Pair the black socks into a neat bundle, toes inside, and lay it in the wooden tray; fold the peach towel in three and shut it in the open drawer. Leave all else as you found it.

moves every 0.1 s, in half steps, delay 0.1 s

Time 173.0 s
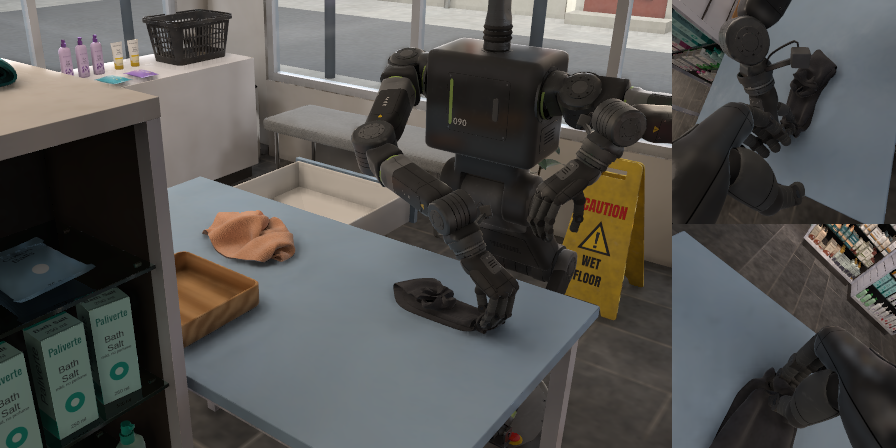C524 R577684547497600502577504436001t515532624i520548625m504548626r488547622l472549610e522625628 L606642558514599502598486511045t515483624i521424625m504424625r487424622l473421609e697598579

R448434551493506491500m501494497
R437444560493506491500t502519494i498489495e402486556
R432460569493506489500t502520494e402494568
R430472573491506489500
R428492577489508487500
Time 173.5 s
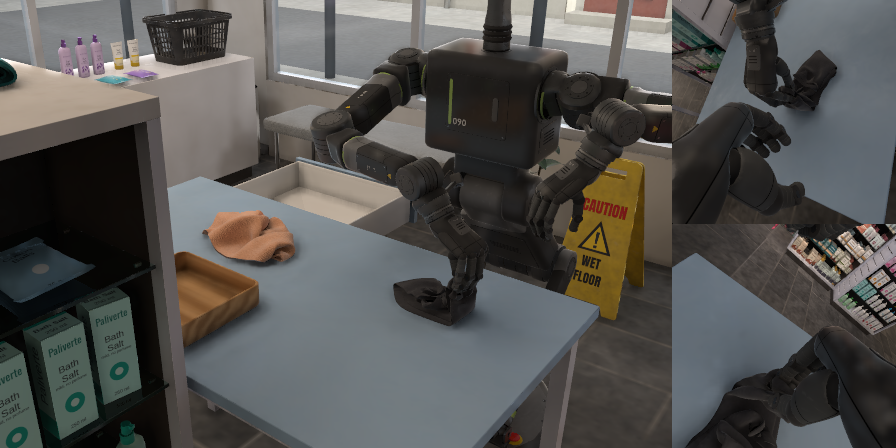C524 R565670557503600496574495433000t515533625i520549625m504548626r488547622l472549610e498622640 L605642558514599502598486511045t515483624i521424625m504424625r487424622l473421609e697598579

R432508573489508487500i501488495
R443530564491506489500
R454542551493504491500
R470546535497504494500
R482538522
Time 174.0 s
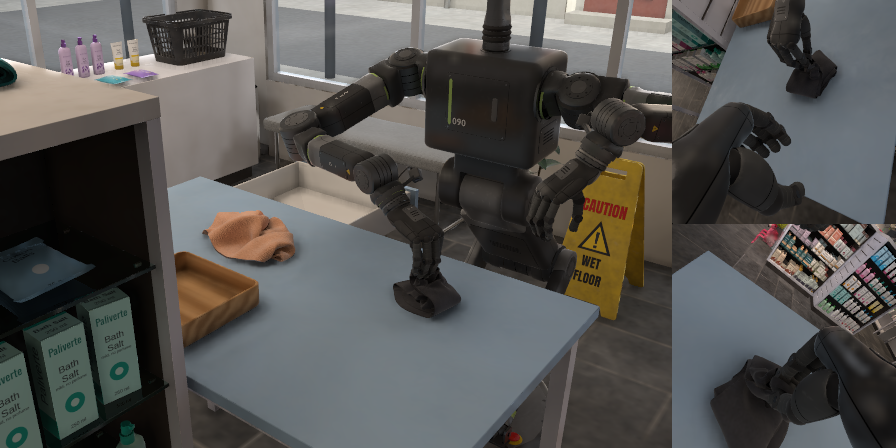C524 R548673575513598486568481429000t515534625i521550625m504548626r488547622l472549610e481630663 L606642558514599502598486511045t515483624i521424625m504424625r487424622l473421609e697598580

R491526511
R493514505498500500500i499488495
Rt501513496i500494498m500499498r500505500l499504500
R495502508500500500500t500502498i500506500m500510500r500509500l499511500
R491500513t500495500i499513501m500512500r499520502l500517500e493492509
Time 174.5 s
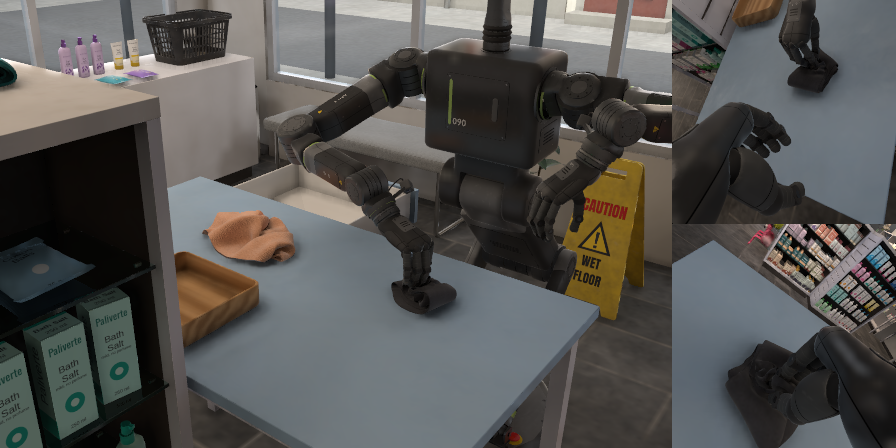C524 R545679578515598484567479429000t515534625i522550626m504549626r488548622l472550610e480633668 L606642558514599502598486511045t515483624i521424625m504424625r487424622l473421609e697597580

R484502520t500493500i499515500m500515499r500514501l500513500
R475502526t500493500i499514499r500509499l500508500
R473500531t500497500i500506499m500505500l501504500
R475490530i500501499
R482480522t500497500i501501500m500503500r500503500l501504500
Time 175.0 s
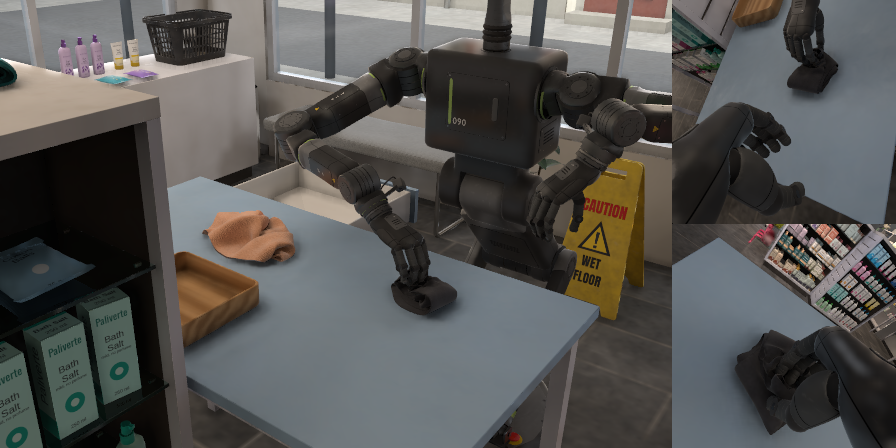C524 R540680583514598485567479429024t515528624i520567625m504566625r487565622l472567610e477632673 L606642558514599502598486511045t515483624i521424625m504424625r487424622l473421609e697597580

R491472511500502500500t500492500i500507500m500508500r500509500l500509500
R500472500502504500500t500487500i500513501m500513500r500514500l500513500
R509480491504506502500t500484500i500516500m500514500r500515500l500515500
R516488484504508502500t500487500i500513500m500513500r500513500l500512499
R520492480504510502500i500507500
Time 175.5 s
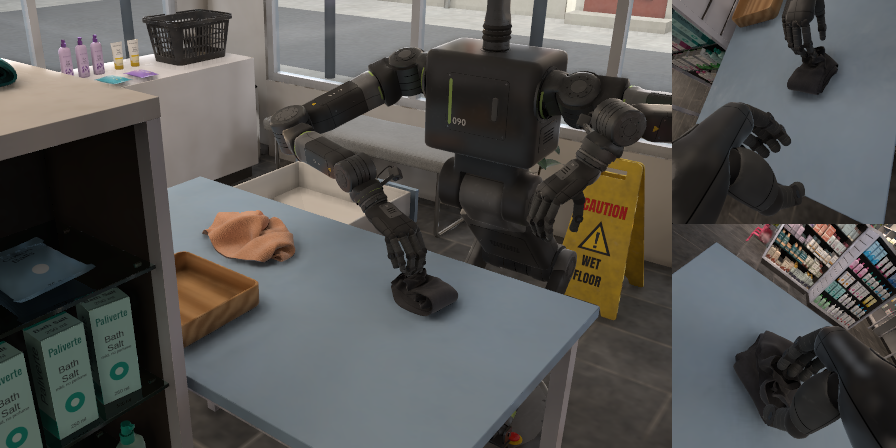C524 R538675585514598485566480427043t515518624i521576626m504576625r487577622l472579610e476630675 L606642558514599502598486511045t515483624i521424625m504424625r487424622l473421609e697597580

R518496480504512502500
R518496480504512504500l500501500
R518498480504510504500
R514498485502506502500
R509498491502504502500e506494483
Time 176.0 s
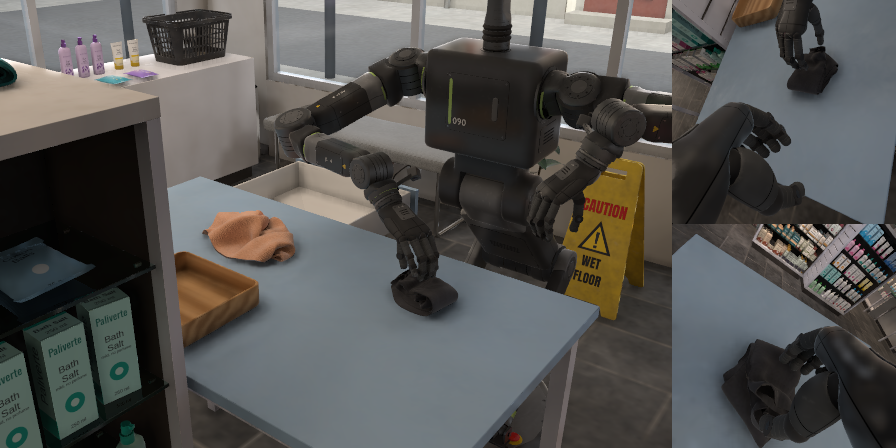C524 R543674580510599488559484421064t515508624i521586626m504586625r487587622l472589609e479629667 L606642558514599502598486511045t515483624i521424625m504424625r487424622l473421609e697597580

hold
hold
hold
R497502506498506498500
R493506509498512498500
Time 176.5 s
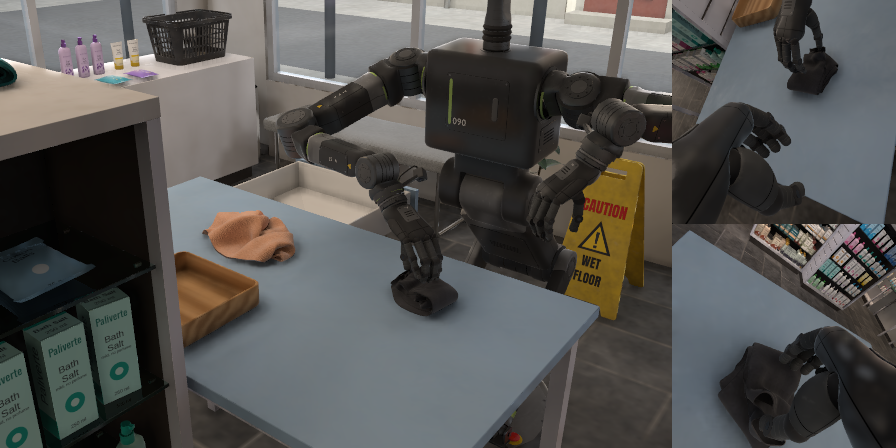C524 R545674578508599489557486419064t515507624i521586626m504586625r487587622l472589609e480629665 L606642558514599502598486511045t515483624i521424625m504424625r487424622l473421609e697597580

R489514513500520500500
R486522515500524500500
R488532515500520500500
R491534509500512500500
R498530504
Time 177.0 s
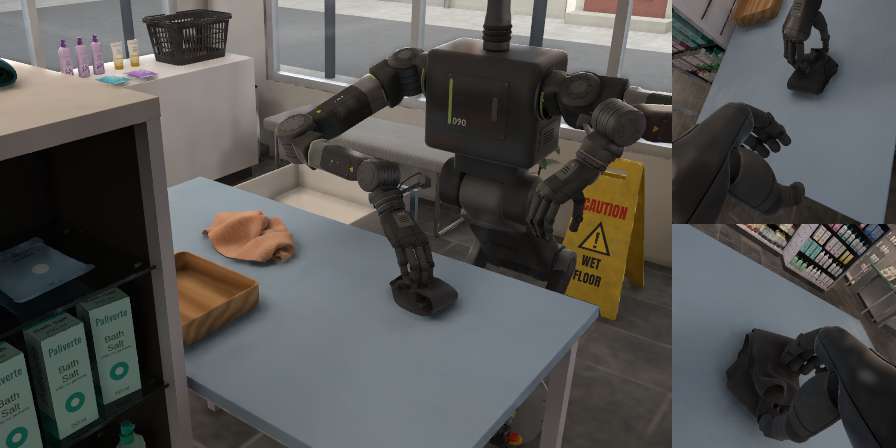C524 R542680581507599487543486411064t515507624i521586626m504586625r487587622l472589609e480634670 L606642558514599502598486511045t515483624i521424625m504424625r487424622l473421609e697597580

R500522502
R500510502
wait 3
Rm501500500
hold
R498502502
Rt500506500i500496500m500495500r500495500l500495500
